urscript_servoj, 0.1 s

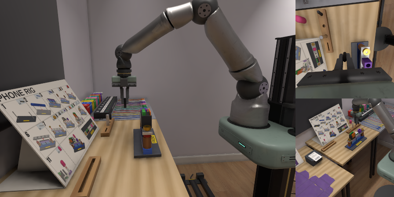R joints -12 36 -36 90 23 61 61, 587 -118 960, 1 0 -100, -100 0 -1, 10. Torso joints 485. Base. Camera 548 654 1129, -9 -98 -20, -100 9 -1
servoj([-0.2175, 0.6299, -0.6227, 1.5695, 0.4026, 1.0650, 1.0661])
rq_move(231)
set_torso([0.485])
set_base([0.000, 0.000, 0.0000])

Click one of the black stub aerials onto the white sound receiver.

servoj([-0.3220, 0.5301, -0.6460, 1.6913, 0.3596, 1.0400, 1.1329])
rq_move(255)
